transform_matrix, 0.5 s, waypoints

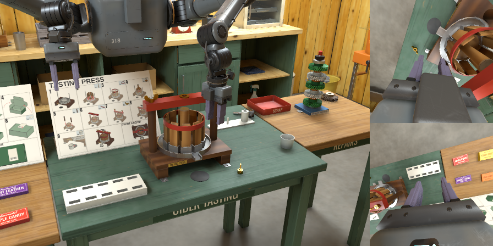R 507 -299 1150, 35 -1 -94, 0 -100 1, 47. L 542 170 990, 0 0 -100, -93 -37 0, 40. Base. Camera 1601 -339 1518, -85 32 -42, 35 94 1
right matrix: 0.938 0.000 0.345 0.507 0.002 -1.000 -0.005 -0.299 0.345 0.006 -0.938 1.150; gripper: 0.047
left matrix: 0.366 -0.931 -0.003 0.542 -0.931 -0.366 -0.003 0.170 0.001 0.004 -1.000 0.990; gripper: 0.040
base: 0.000 0.000 0.000

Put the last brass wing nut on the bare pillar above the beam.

right matrix: 0.939 0.000 0.345 0.507 0.002 -1.000 -0.006 -0.299 0.345 0.006 -0.939 1.150
left matrix: 0.813 -0.583 0.002 0.588 -0.583 -0.813 0.005 0.249 -0.001 -0.005 -1.000 0.881
